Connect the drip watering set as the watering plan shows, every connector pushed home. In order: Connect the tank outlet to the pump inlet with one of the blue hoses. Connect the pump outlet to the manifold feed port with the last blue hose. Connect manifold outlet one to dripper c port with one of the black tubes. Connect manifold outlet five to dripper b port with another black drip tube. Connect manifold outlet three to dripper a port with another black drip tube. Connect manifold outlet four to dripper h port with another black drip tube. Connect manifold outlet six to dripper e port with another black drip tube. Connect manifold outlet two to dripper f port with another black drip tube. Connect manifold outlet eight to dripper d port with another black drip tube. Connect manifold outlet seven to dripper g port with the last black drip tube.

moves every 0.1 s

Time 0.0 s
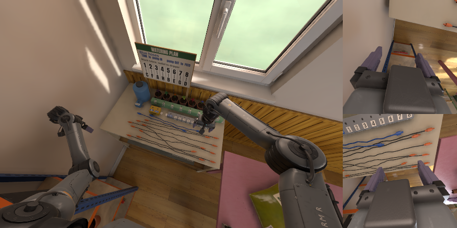C561 R551679323500600500595500469094e584583263 L351688325500600500595500469094e405642255 E518561

hold
R500497500 L500497500
R500491500e500491500 L500491500e500491500
R500483500e500482500 L500483500e500482500
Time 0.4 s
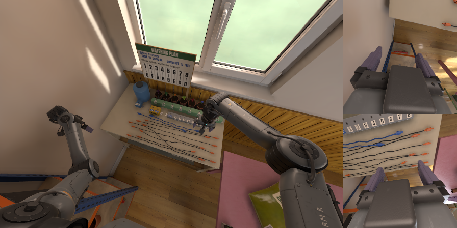C561 R551678323500600500595500469094e584584263 L351687325500600500595500469094e404643255 E518561

R500477501e500478500 L500477501e500478500
R500475500e501478500 L500475500e499479500
R500476500e501478500 L500476500e499479500
R500479500e500479500 L500479500e500480500
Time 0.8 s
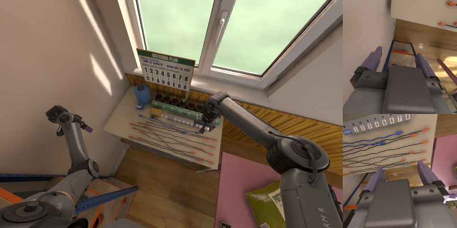C561 R551677323500600500595500469094e584582263 L351686325500600500595500469094e404642255 E518561

R500481500e500480500 L500481500e500480500
R500485500e499483500 L500486500e501481501
R500493500e498489500 L500493500e502486501
hold
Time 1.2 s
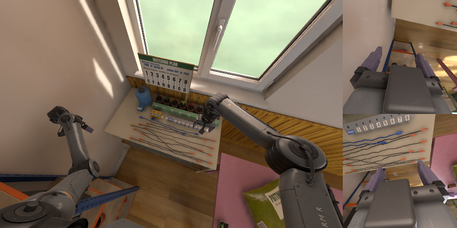C561 R551679323500600500595500469094e584583263 L351688325500600500595500469094e405642255 E518561

hold
R500499500 L500499500
hold
E499500
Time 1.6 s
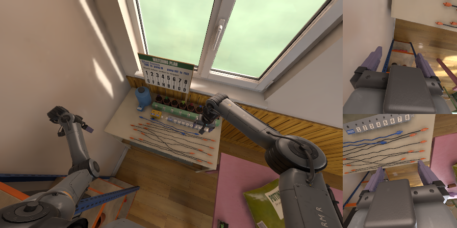C561 R551679323500600500595500469094e584583263 L351688325500600500595500469094e405642255 E518561

E486504
E462511
E439517
E431519
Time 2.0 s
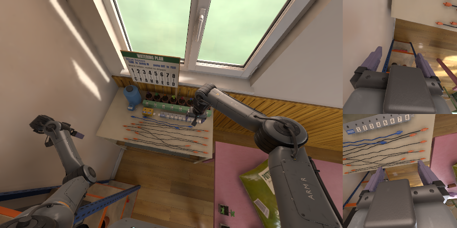C564 R535678331500600500599500486094e577582278 L337687299500600500599500485094e402641239 E508564

E447515
hold
hold
hold
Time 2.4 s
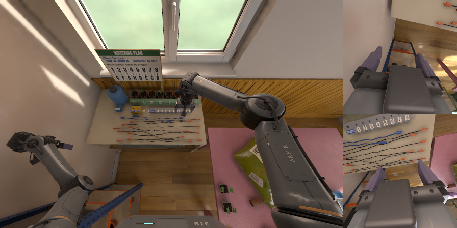C566 R521678336500600500600500500094e571582289 L330686276500600500600500500094e403641226 E500566

hold
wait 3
B504498502
B513492506
B525486511
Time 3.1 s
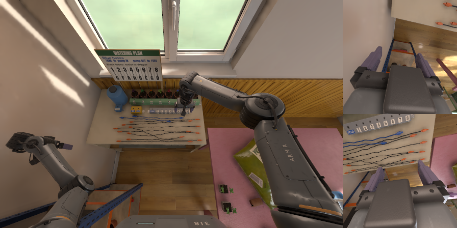C566 R521678335500600500600500500094e571582289 L330686275500600500600500500094e403641226 E500566

B536480516
B544475519
B549472522
B552471523
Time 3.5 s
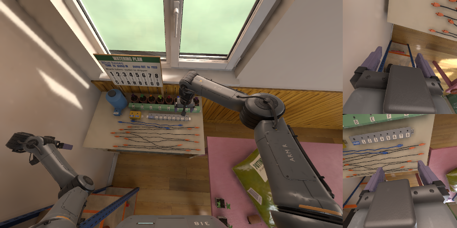C566 R521678336500600500600500500094e570582289 L330686276500600500600500500094e403641226 E500566

B552471523
B549473522
B543476519
B534481515
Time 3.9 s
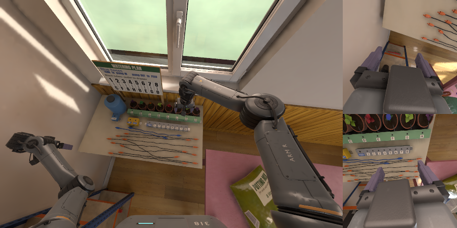C566 R521677336500600500600500500094e570582289 L330686276500600500600500500094e403641226 E500566

B524486511
B512493506
hold
hold
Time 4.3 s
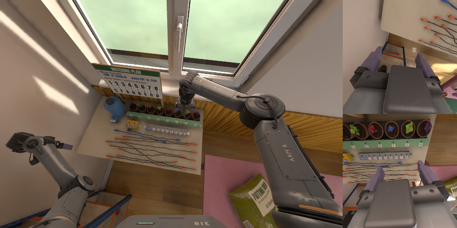C566 R521677336500600500600500500094e570582289 L330686276500600500600500500094e403641226 E500566

hold
hold
hold
hold
hold
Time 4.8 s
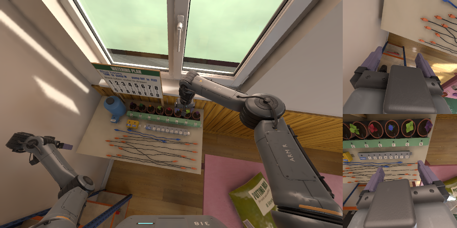C566 R521677336500600500600500500094e571582289 L330686276500600500600500500094e403641226 E500566

L501499502499502501500
L502498506498505503500
L505497511497508505500
L508497515495511507500
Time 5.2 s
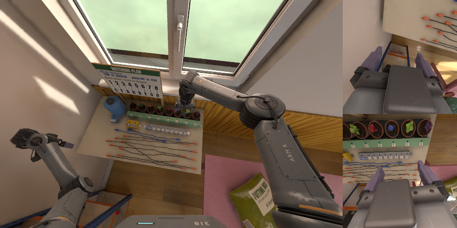C566 R521677336500600500600500500094e571582289 L331685279494600496599506490094e403641225 E500566

L513497519494515508500
L518498523494518509500e503503491
L526501527493521510500e504504490
L535505528493524510500e503504488
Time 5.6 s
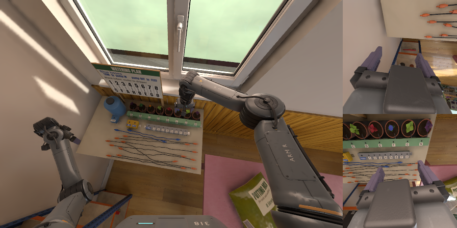C566 R521678336500600500600500500094e570582289 L339685288480597490592516465094e403642221 E500566

L545508528493526510500e503504487
L556513526493528509500
L567519521494531507500
L576524514494532505500
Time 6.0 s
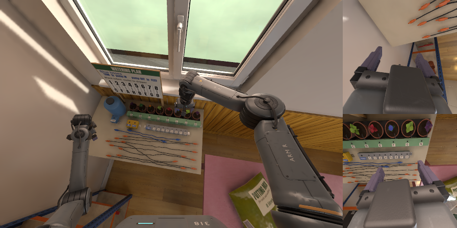C566 R521677336500600500600500500094e570582289 L368692300460592494561521424094e404643215 E500566

L584528503494532503500
L589530492494532500500
L592531480494531498500e507504482
L592530470494530496500e508503482
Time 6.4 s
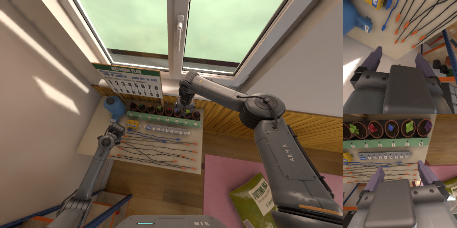C566 R521677336500600500600500500094e570582289 L408705295460591505518514403094e404644207 E500566

L586526460494528494500e506502482
L579522453494526493500
L570517451493523493500
L561513451493519493500
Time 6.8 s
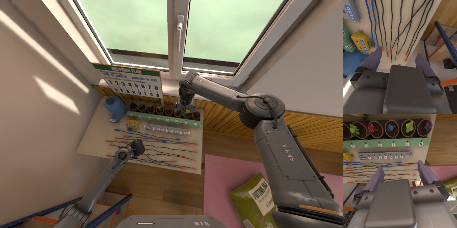C566 R521678336500600500600500500094e570582289 L441714274471595510481504402094e405644200 E500566

L551509455495516493500
L538506461496513494500e504500491
L526503472496509496500e506502492
L516501484497505497500e505501493
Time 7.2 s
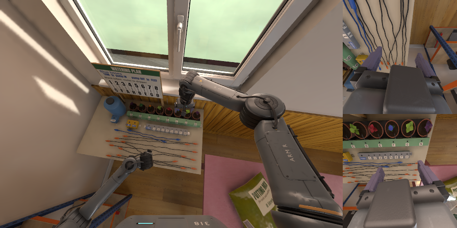C566 R521677336500600500600500500094e570582289 L456716259480598508464500407094e406644196 E500566

L506500492e503500496
L501500499e501501499
hold
hold
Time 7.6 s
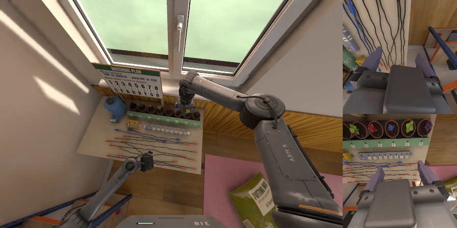C566 R521678336500600500600500500094e570582289 L457716257481598508463500407094e406644195 E500566

hold
R499501500
R498503498500499501500
R495507495500496501500
R492511492500494502500
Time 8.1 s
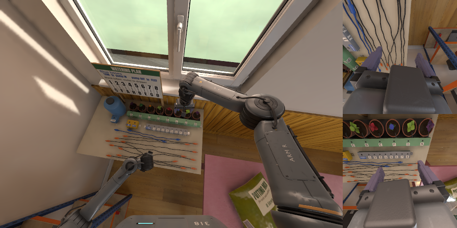C566 R520679335499600500600501503094e571583289 L457716258481598507463500407094e407644195 E500566

R488515488500493503500e503515496
R486519485500491504500e503521495
R483522482501489505500e505522494
R480523479501488506500e506524492
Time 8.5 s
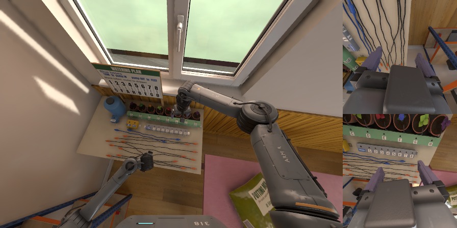C566 R514687328493600500598507516094e572591287 L457716258481598507463500407094e407644195 E500566

R478525476501487506500e504527490
R475525474503486507500e506529487
R474525471503486508500e508532484
R475524470504486508500e508533482
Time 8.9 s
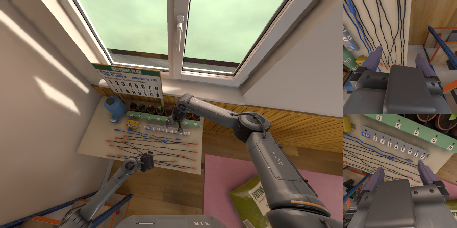C566 R503698317483598500592516537094e574604281 L457716258481598507463500407094e407644195 E500566

R475522469505486508500e509535479
R475520468506487508500e509535476
R476518467506488508500e509535472
R480515468507489507500e509535469
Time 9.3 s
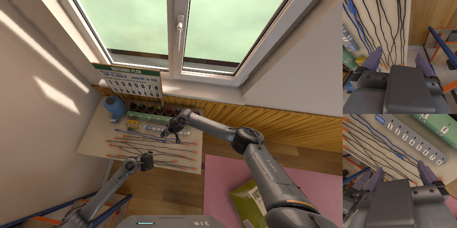C566 R492707302471596504580522556094e577619271 L457716257481598507463500407094e407644195 E500566

R484513470508490506500e510534465
R488511470508491504500e510532462
R494510471508493502500e510530460
R499509473508494501500e511528457
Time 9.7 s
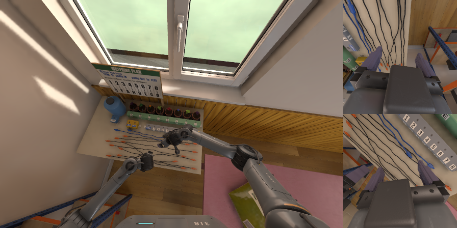C566 R487712291464593510570520568094e582634254 L457716258481598507463500407094e407644195 E500566

R505508474507495499500e510524455
R512507474506496496500e510521454
R517507474505496494500e510518453
R523508474504496493500e510514452
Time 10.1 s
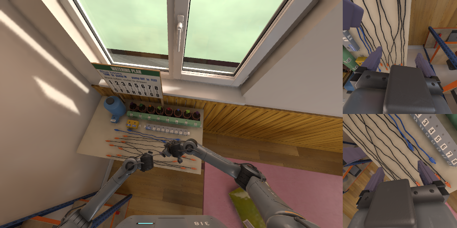C566 R491716277468593517565509575094e586643234 L457716258481598507463500407094e407644195 E500566

R528507473503497491500e511510452
R532506472501497490500e510506453
R535506471499497489500e509503455
R537505470498496488500e509500457
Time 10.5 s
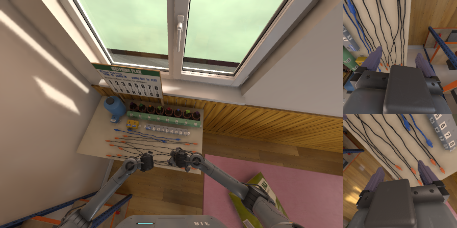C566 R505719265481597517562498579094e590646213 L457716258481598507463500407094e407644195 E500566

R538504469497496488500e509498459
R538502468495496489500e508496462
R536500468494496489500e507494465
R535499469494496489500e507492468
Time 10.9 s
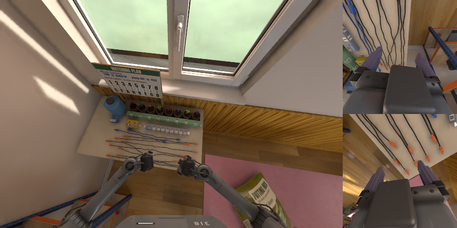C566 R520719252495599510557494582094e594644195 L457716258481598507463500407094e407644195 E500566

R534498469493496490500e507491471
R531497471493496491500e506491475
R527496475493496493500
R523496477494497494500
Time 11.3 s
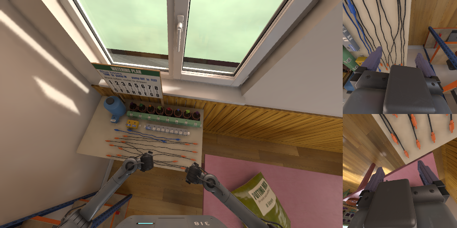C566 R536718238510599498550496587094e597640182 L457716258481598507463500407094e407644195 E500566

R520496479495497494500
R517496484495497495500
R512497488496498497500e502495489
R507498491497499498500e503496494
